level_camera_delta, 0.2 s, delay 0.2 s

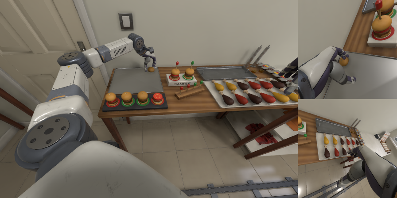R 460 209 276, 0 100 0, 61 0 79, 96, tips 15 -12 123, 21 106 124, 4 106 125, -13 107 122, -28 104 102. L 8 390 682, 0 100 -1, -67 -1 -75, 72, tips 15 -3 124, 23 -90 126, 7 -90 125, -10 -40 66, -21 -39 60. Base. Head 38 47. Camera 473, 0 73 68, 100 0 0

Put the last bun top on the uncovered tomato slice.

R500500500500500500500 L512525575501500500501t500500500i500500500m500500500l500500499 B500500500
